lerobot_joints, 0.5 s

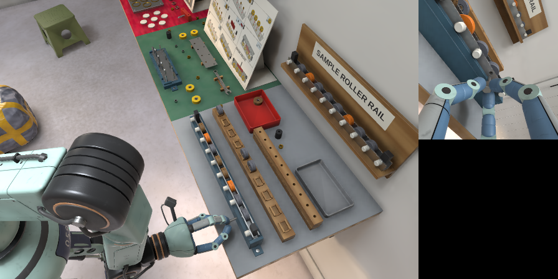R joints 32 58 132 -31 -98 55, 461 -170 63, 99 -2 -16, 6 -87 50, 8, tips 0 -12 147, 9 5 145, -12 7 147. Torso joints 272. Base. Camera 363 -402 778, 19 55 -81, 92 -39 -5
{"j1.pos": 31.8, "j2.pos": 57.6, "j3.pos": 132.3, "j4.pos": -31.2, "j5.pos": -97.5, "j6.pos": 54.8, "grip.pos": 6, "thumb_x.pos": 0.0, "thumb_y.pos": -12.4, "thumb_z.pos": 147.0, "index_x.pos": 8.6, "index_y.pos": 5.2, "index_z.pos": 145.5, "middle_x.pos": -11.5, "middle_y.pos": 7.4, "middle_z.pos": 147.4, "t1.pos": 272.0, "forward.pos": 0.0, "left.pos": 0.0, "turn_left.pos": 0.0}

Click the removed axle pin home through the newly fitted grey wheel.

{"j1.pos": 31.4, "j2.pos": 57.2, "j3.pos": 131.5, "j4.pos": -30.7, "j5.pos": -96.5, "j6.pos": 55.5, "grip.pos": 0, "thumb_x.pos": -1.0, "thumb_y.pos": -3.7, "thumb_z.pos": 142.7, "index_x.pos": 4.0, "index_y.pos": 2.9, "index_z.pos": 143.1, "middle_x.pos": -1.1, "middle_y.pos": -1.3, "middle_z.pos": 140.9, "t1.pos": 272.0, "forward.pos": 0.1, "left.pos": 0.2, "turn_left.pos": 0.0}
